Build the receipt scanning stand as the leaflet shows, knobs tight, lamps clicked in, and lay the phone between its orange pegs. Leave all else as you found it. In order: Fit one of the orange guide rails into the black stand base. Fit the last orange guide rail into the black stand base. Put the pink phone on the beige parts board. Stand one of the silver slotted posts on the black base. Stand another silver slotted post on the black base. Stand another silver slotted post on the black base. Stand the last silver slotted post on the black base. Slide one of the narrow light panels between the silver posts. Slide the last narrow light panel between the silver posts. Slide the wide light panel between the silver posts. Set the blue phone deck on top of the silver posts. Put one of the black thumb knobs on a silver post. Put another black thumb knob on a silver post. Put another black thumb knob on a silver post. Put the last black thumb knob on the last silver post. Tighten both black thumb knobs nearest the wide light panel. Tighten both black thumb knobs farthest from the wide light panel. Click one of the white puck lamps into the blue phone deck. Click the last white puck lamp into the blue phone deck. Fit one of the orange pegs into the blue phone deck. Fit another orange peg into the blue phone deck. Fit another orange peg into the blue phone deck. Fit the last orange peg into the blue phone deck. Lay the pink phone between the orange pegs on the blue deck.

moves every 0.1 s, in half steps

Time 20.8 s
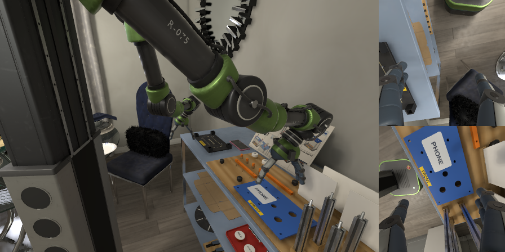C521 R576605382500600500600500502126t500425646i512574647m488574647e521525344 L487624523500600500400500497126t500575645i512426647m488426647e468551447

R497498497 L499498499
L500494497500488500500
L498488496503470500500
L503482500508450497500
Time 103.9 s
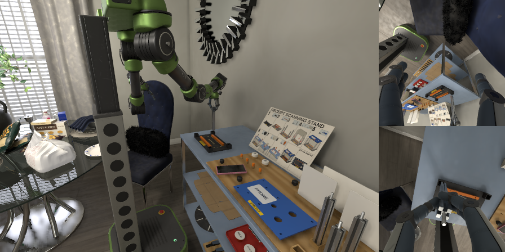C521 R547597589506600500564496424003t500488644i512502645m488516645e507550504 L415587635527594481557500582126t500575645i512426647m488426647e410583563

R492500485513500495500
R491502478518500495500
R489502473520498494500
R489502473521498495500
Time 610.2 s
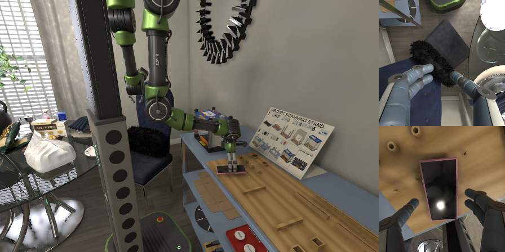C521 R553637459509600499494499400089t500446646i512552647m488552647e467550427 L392587630500600500402500479033t500525645i512475646m488475647e414546549

R499532499
R499526499
R497522497
R499514499
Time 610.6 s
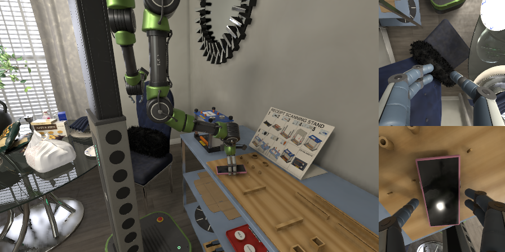C521 R552641459509600498494499400089t500446646i512552647m488552647e469551427 L392587630500600500402500479033t500525645i512475646m488475647e414546549

R499510499
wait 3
R500500497
hold
hold
Rt500504500i500496500m500495500
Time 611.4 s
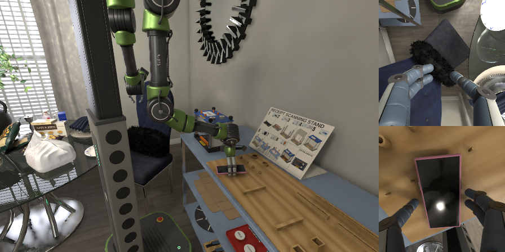C521 R552642459509600498494499400089t500446646i512552647m488552647e469551427 L392587630500600500402500479033t500525645i512475646m488475647e414546549

hold
Rt500504500i500496500m500495500
Rt500504500i500496500m500495500
Rt500504500i500496500m500495500
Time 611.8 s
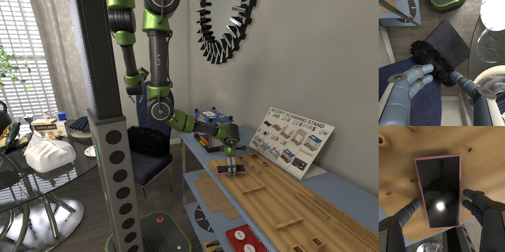C521 R552642459509600498494499400080t500450646i512548647m488547647e469551427 L392587630500600500402500479033t500525645i512475646m488475647e414546549

Rt500504500i500496500m500495500
Rt500505500i500496500m500495500
Rt500505500i500495500m500500499
Rt500499500m500501500
Rt500502500i500499500m500498500
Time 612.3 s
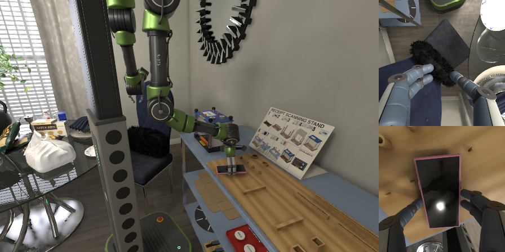C521 R552642459509600498494499400071t500455646i512543647m488543647e469551427 L392587630500600500402500479033t500525645i512475646m488475647e414546549

Rt500507499i500496499m500494500
Rt500512499i500493499m500491500
Rt500512499i500492499m500491499
Rt500512499i500490499m500490499
hold
Rm500490499
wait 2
R499476499500488500500
R499454501501474501500
R499444504501450501500
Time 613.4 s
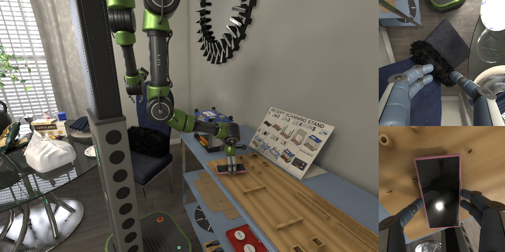C521 R552641459509600498496499400069t500456645i512543646m488542646e469551427 L392587630500600500402500479033t500525645i512475646m488475647e414546549

R499450507500432503500
R497460509499420501500
R499468510499416501500
R498474511500414503500
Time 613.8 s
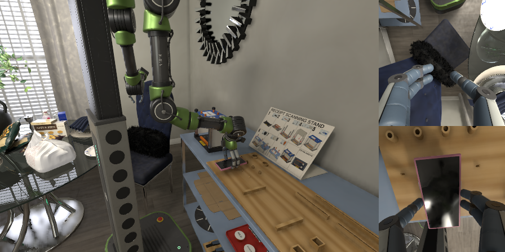C521 R552633460508600501536498407069t500456645i512543646m488542646e473551428 L392587630500600500402500479033t500525645i512476646m488475647e414546549

R498476511500412503500
R496478510500412503500
R499478510500412503500
R500478511499412501500
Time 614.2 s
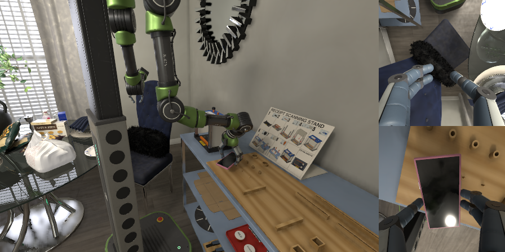C521 R552630463506600505574498433069t500456645i512543646m488542646e480551429 L392586630500600500402500479033t500525645i512475646m488475647e414546549

R502478513499412499500
R510480518498414490500
R519482521499418480500
R526482525501418473500
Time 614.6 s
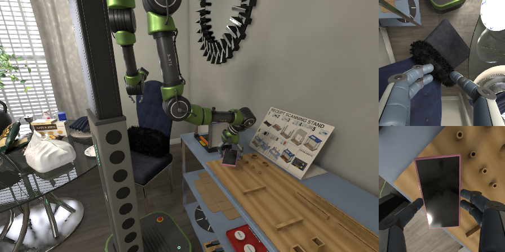C521 R553627465507600506595496468069t500456645i512543646m488542646e486550431 L392586630500600500402500479033t500525645i512475646m488475647e414546549

R526482525501418473500
R523480525499418472500
R518480525496418475500
R512474525496416475500
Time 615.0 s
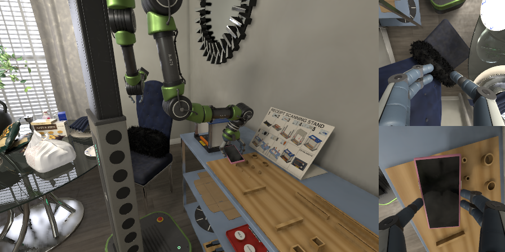C521 R557624469518597513597480516069t500456645i512543646m488542646e486550432 L392587630500600500402500479033t500525645i512476646m488475647e414546549

R507466528495416476500
R498450534495416473500
R491434541496418472500
R483420544495418470500
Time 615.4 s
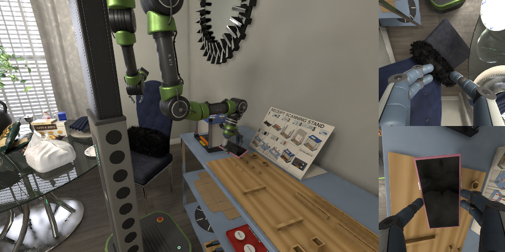C521 R558618475524595520576469557069t500456645i512542646m488542646e483551432 L392587630500600500402500479033t500525645i512475646m488475647e414546549

R477414545493418472500
R474414542489418473500
R474414542488418475500
R473416543484418476500
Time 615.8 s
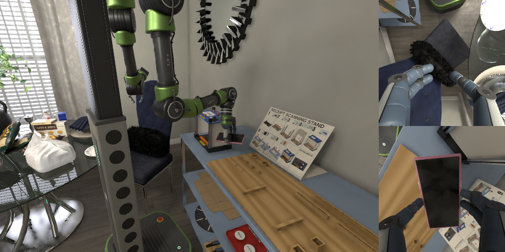C521 R555605482528592527539463584069t500456645i512542646m488542646e478551429 L392587630500600500402500479033t500525645i512475646m488475647e414546549

R472418548482418478500
R472422553478418479500
R472424559475418482500
R474426569473418485500
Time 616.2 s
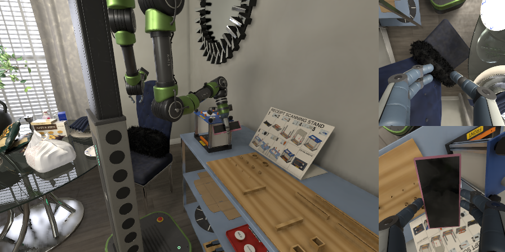C521 R551593490526592529495471596069t500456645i512542646m488542646e477551429 L392587630500600500402500479033t500525645i512475646m488475647e414546549

R476428579470420488500
R479432595467420491500
R481438608465420497500
R480446624463422504500
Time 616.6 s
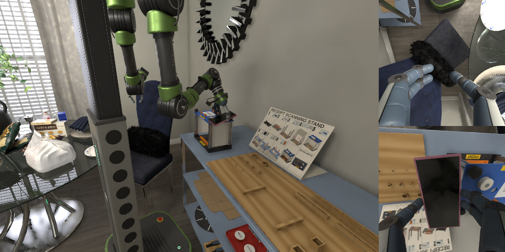C521 R547583504519596522454489588069t500456645i512542646m488542646e482550438 L392587630500600500402500479033t500525645i512475646m488475647e414546549

R477452635462424511500
R472464641462428520500
R468474643463430525500
R469484635471426519500
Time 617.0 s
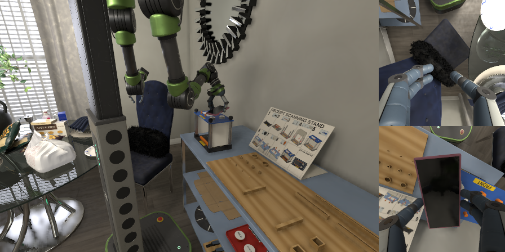C521 R543577525505600507423500564069t500456645i512542646m488542646e491545458 L392587631500600500402500479033t500525645i512475646m488475647e414546549

R472490630482422513500
R476494622493416504500
R478496620500414503500
R478500620503414500500
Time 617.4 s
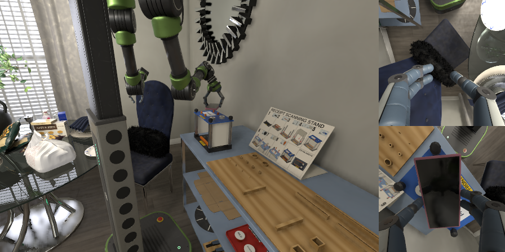C521 R539576545498600498404499526069t500456645i512542646m488542646e493539472 L392587631500600500402500479033t500525645i512475646m488475647e414546549

R481504614504416501500
R483520597506422500500
R488538574506432500500
R492548544506450500500
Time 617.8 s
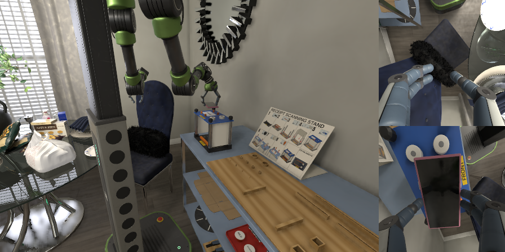C521 R536579562498600498401498484069t500456645i512542646m488542646e493535478 L392587631500600500402500479033t500525645i512475646m488475647e414546549

R495548523504466501500
R497538506
R499530499503492500500
R500518497
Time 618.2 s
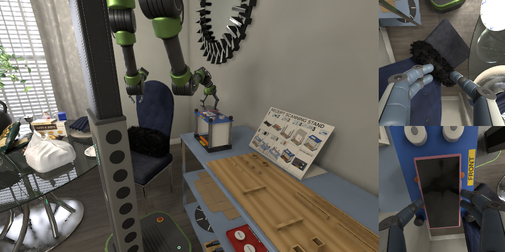C521 R536586565498600499405498469069t500456645i512542646m488542646e493535478 L392587630500600500402500479033t500525645i512475646m488475647e414546549

R500512497
hold
hold
hold
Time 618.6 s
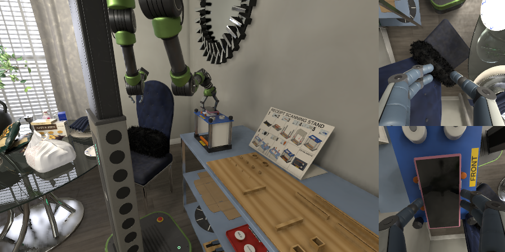C521 R536587565499600499405499469069t500456645i512542646m488542646e493536477 L392587631500600500402500479033t500525645i512476646m488475647e414546549

hold
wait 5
R498504496
R497512494501498499500
R497518494
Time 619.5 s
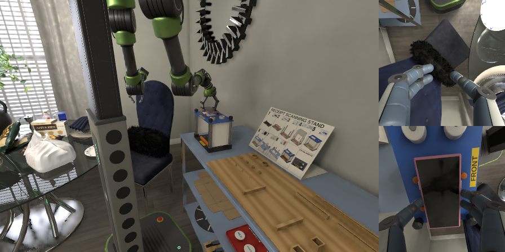C521 R536588565499600500405499469069t500456645i512542646m488542646e493536477 L392587631500600500402500479033t500525645i512475646m488475647e414546549

R498520496
R498520496500500500500
R500520497
R500516497
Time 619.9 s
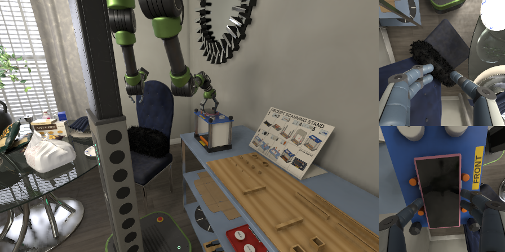C521 R536592565499600500405499469069t500456645i512542646m488542646e492536477 L392587630500600500402500479033t500525645i512475646m488475647e414546549

R500514497
R498510496
R498506496
R498504496
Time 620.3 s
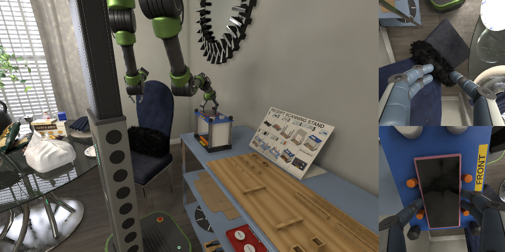C521 R536594565499600500405499469069t500456645i512542646m488542646e492536477 L392587631500600500402500479033t500525645i512475646m488475647e414546549

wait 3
Rt500506500i500495500m500495500
Rt500501500i500500501m500500501
Rt500498500i500502500m500502500
Rt500497500i500503500m500503500
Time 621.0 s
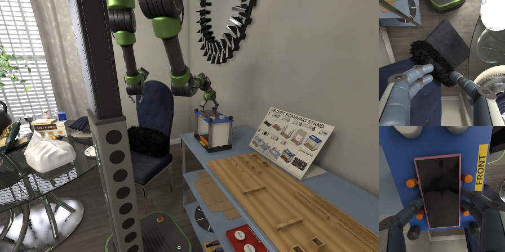C521 R536594565499600500405499469072t500455645i512543647m488543647e492536477 L392587630500600500402500479033t500525645i512475646m488475647e414546549

Rt500497500i500504500m500504500
Rt500494500i500506500m500507500
Rt500493500i500506500m500507500
Ri500506500m500506500
